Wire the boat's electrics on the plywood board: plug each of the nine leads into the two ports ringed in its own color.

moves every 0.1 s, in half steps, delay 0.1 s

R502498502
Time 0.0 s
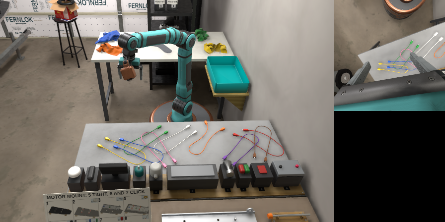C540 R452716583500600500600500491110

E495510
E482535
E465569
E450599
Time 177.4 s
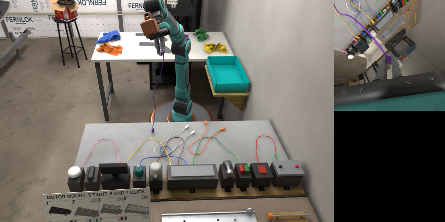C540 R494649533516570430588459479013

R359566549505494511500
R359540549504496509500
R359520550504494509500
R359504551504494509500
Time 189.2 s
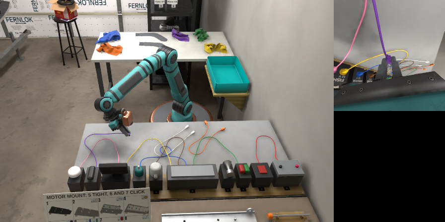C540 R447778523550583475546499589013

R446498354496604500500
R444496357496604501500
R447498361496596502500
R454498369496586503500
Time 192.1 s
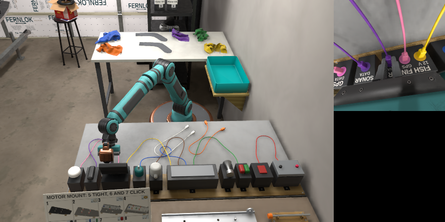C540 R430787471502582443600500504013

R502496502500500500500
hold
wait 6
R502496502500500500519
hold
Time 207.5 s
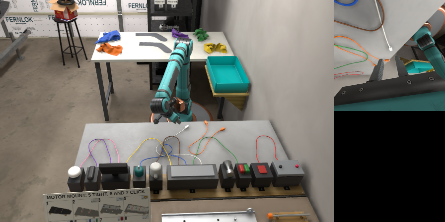C540 R522771551546581537437500578032

R519498518500496500500
R532498531500494500500
R544496541500492500500
R554496548500490500500
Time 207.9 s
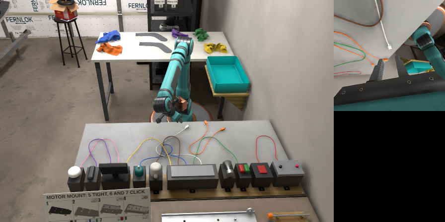C540 R526771555545581538435500576032

R558498549500488500500
R555500546500488500500
R542514537
R530532526500494500500
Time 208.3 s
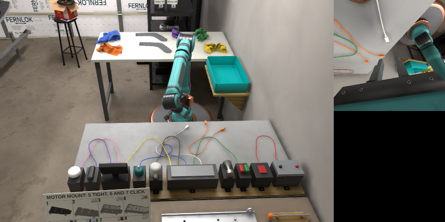C540 R536771563542581542430500571032

R516566515
R507594507
R500604503
R499598501
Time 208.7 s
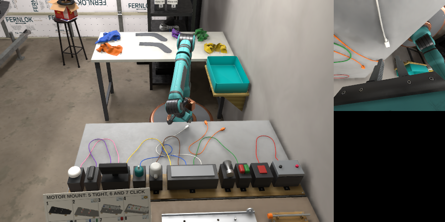C540 R539787566541580543429499570032

R500568503
R501540501
hold
R500504500
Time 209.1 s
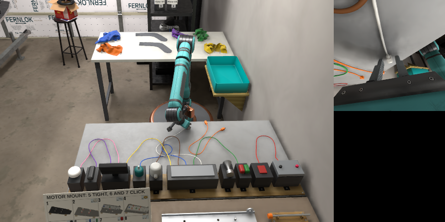C540 R539797566541580543429500570032

hold
R500498503500500500468
hold
hold
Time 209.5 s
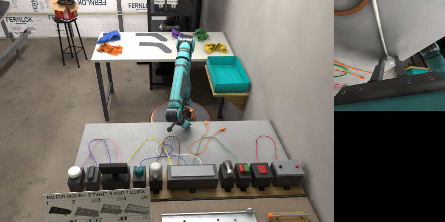C540 R539797566541580543429500570014

hold
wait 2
R500488500
R500476500
R503448497500504500500
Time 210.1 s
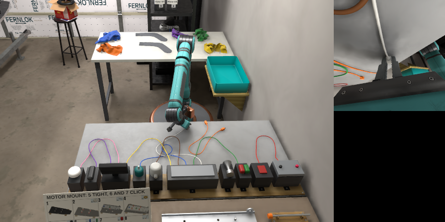C540 R539796566541580543429500570013

R510424490500510500500
R524414470499528499500
R539422446499548499500
R553448421498568499500
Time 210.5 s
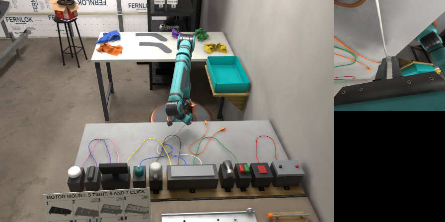C540 R542783562546581537437500578013

R562474404498582499500
R568492394498590499500
R568496389499592497500
R566498388499594498500
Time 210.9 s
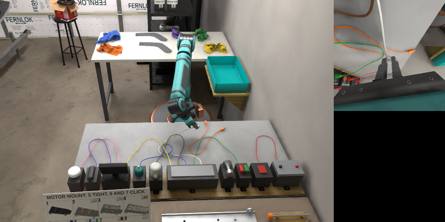C540 R555778541559581506491499600013

R564498389498594500500
R561498390496594500500
R558498391496594501500
R555498396496590500500
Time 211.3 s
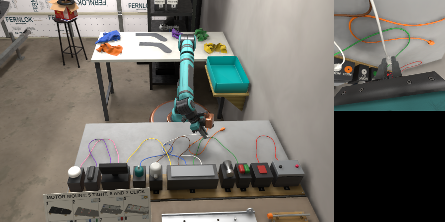C540 R566779521551581472549499587013

R551498403496586500500
R546496412497578500500
R542496418497570500500
R538498424497566500500
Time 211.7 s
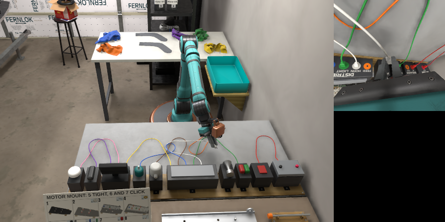C540 R574778505533581452583499556013

R536500421497564501500
R536500418497564501500
R532510420497554501500
R523530436498540500500
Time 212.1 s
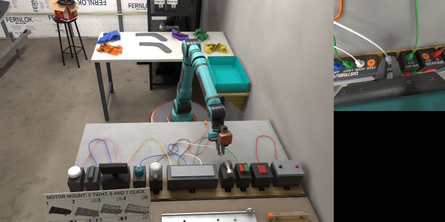C540 R582779488508581442599500514013

R512540457498524500500
R504538478
R500524492
hold
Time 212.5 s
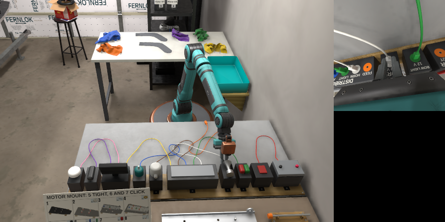C540 R583786482502581441600500504013

hold
hold
R496500498
R492500494
R492500490
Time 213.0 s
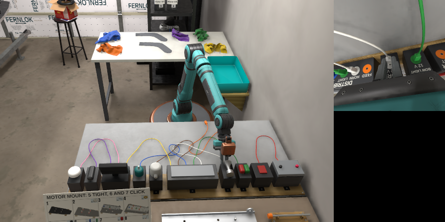C540 R583787481502581441600500504013

R496498488
R499496484
R499496482
R499496482
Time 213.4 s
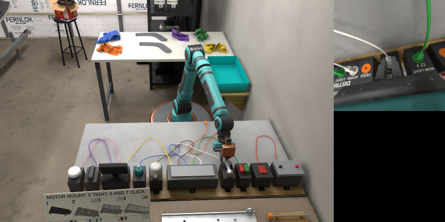C540 R583787479502581442600500504013

R501498480
R501498486
R500498488
R500498490
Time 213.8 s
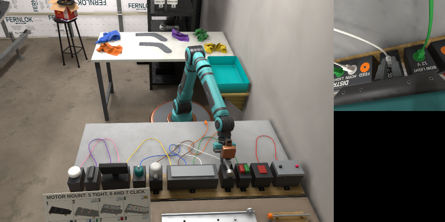C540 R583787477502582442600500504013

R500498494
R500498500
R500498504
hold
R498498504
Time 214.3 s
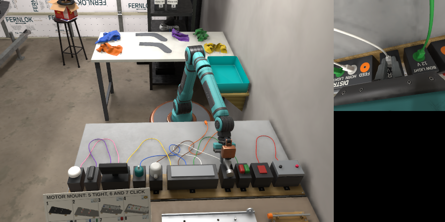C540 R583787477502581441600500504013

hold
hold
R498498504500500500519
hold
hold
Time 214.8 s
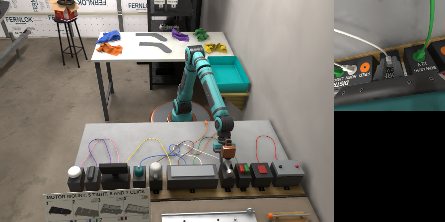C540 R583788477502581441600500504032

hold
R500486502
R500472502
R500446510500498500500
R497418524500492500500
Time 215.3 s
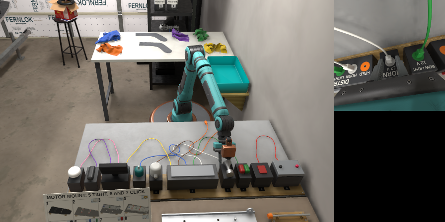C540 R583785478502581441600500504032

R496400550502480500500
R496396578502464500500
R498410606504450500500
R498436629504440501500
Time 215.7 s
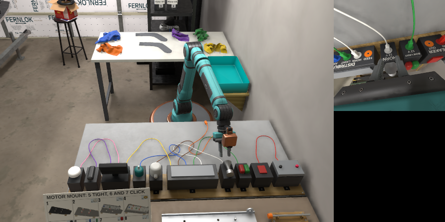C540 R582770485509581442599501516032

R497466644504434501500
R495486651504432501500
R495496656506432501500
R494500659506432502500
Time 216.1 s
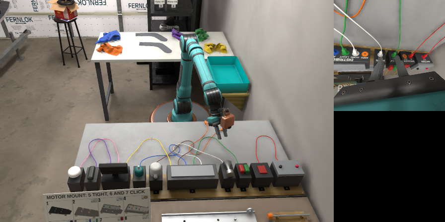C540 R582761514532583454581501558032

R495500657506430502500
R493500651504430504500
R493502641505430506500
R491502633506432506500
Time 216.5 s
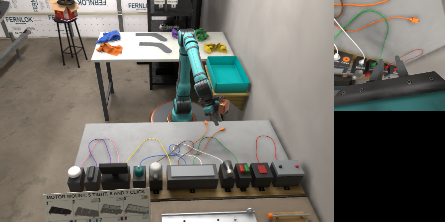C540 R581761543547584473548501588032

R490502618504432505500
R490502605504430505500
R489502587503430505500
R488500570503430506500
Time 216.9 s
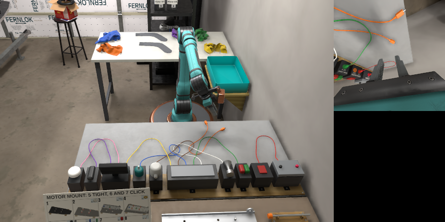C540 R580761562551586493511501599032

R488500552502432506500
R488502537501432506500
R489502522501430506500
R488502511500430506500
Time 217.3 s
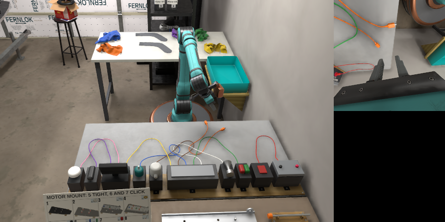C540 R578761573546588515467501595032

R489502499499430506500
R488500493500432504500
R487500487499432504500
R487502484499432504500
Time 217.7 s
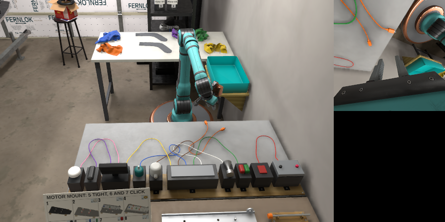C540 R575762573530589533425501567032

R486516486497432503500
R486540490497432502500
R488564494496438502500
R490582495496446501500
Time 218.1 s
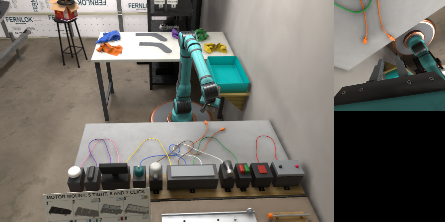C540 R573765570515590540406500533032

R491576496496460501500
R493552495498474500500
R496526496
R498510498
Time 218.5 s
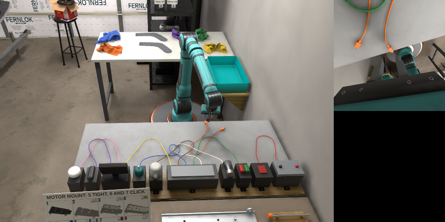C540 R571779569502591541400500504032

hold
hold
hold
R500498504
R500498508502500500500
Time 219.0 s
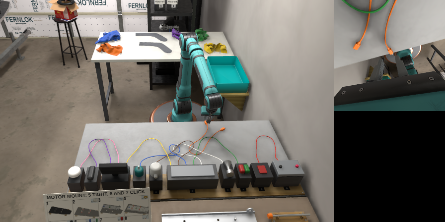C540 R571780569502591541400500504032

R499498520504500500500
R497498528
R497498534502500500500
R499502534502500500500
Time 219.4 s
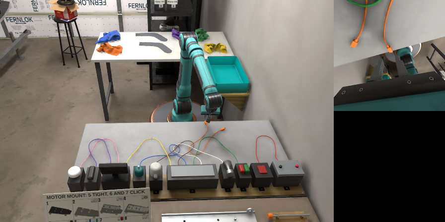C540 R571780573502590543400500504032

R499522526508500500500
R499544518514500499500
R498568510518500499500
R500576508518500499500
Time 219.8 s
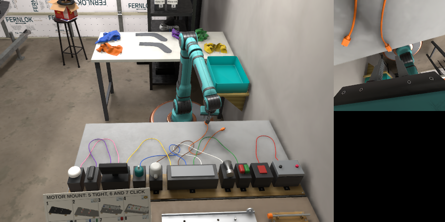C540 R571788577502587550400500504032

R500562506512500500500
R500540502
R498516502
hold
